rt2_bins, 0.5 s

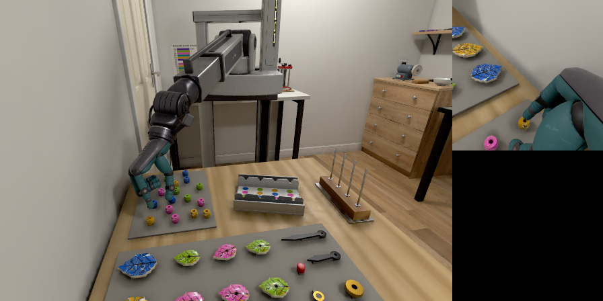R 803 -182 58, 28 29 -91, 66 -75 -4, 12, tips 15 25 122, 15 69 123, 6 36 86, -8 31 78, -18 32 70. Camera 1247 -14 372, -92 -3 -40, -2 100 -2

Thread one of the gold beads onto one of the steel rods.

0 131 118 125 128 123 129 221 128 128 128 128 128 128 128 128 128 128 128 128 128 128 128
